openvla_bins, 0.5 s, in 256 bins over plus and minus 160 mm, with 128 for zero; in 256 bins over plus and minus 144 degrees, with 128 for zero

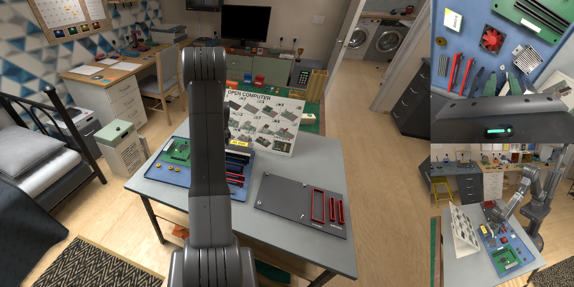R 25 33 964, 0 76 65, -24 -63 74, 26. Base. Camera 744, 0 -76 -65

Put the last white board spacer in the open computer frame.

127 142 140 128 128 128 60 128 128 128
